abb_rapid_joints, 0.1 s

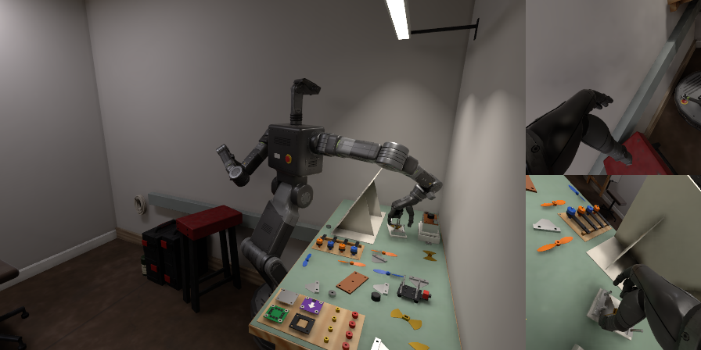R joints 73 93 -101 92 116 -89 -139, 196 -509 920, 0 0 -100, -66 75 0, 45, tips 15 6 124, 15 87 125, 6 44 74, -10 39 65, -21 38 58. L joints -47 -3 102 115 89 -103 -68, -100 491 954, 0 0 -100, -100 0 0, 96, tips 15 12 123, 21 -106 124, 4 -106 125, -13 -107 122, -28 -104 102. Torso joints 381. Base. Camera -978 -1172 1463, 52 81 -25, 84 -54 0
T_ROB_R: MoveAbsJ [72.5,93.0,-100.6,92.1,116.4,-88.7,-139.1], vmax, fine, tool0;
T_ROB_R: g_MoveTo 44.8;
T_ROB_R: Set_thumb [15.0,5.7,124.3];
T_ROB_R: Set_index [14.9,87.4,125.2];
T_ROB_R: Set_middle [6.2,43.7,74.0];
T_ROB_R: Set_ring [-9.8,39.5,64.5];
T_ROB_R: Set_little [-21.4,38.4,58.5];
T_ROB_L: MoveAbsJ [-47.2,-3.0,101.5,115.0,89.4,-102.7,-68.5], vmax, fine, tool0;
T_ROB_L: g_MoveTo 96.0;
T_ROB_L: Set_thumb [15.1,12.0,123.1];
T_ROB_L: Set_index [21.1,-105.7,124.2];
T_ROB_L: Set_middle [4.0,-106.2,125.3];
T_ROB_L: Set_ring [-12.5,-106.9,121.5];
T_ROB_L: Set_little [-28.1,-104.4,102.2];
Set_torso [381.1];
Set_base [0.0,0.0,0.0];

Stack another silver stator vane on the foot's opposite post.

T_ROB_R: MoveAbsJ [75.0,97.2,-96.5,96.3,119.8,-90.8,-132.8], vmax, fine, tool0;
T_ROB_R: g_MoveTo 44.6;
T_ROB_R: Set_thumb [15.4,6.2,124.4];
T_ROB_R: Set_index [15.0,86.8,125.2];
T_ROB_R: Set_middle [6.2,43.7,74.4];
T_ROB_R: Set_ring [-9.8,39.6,65.8];
T_ROB_R: Set_little [-21.4,39.5,59.3];
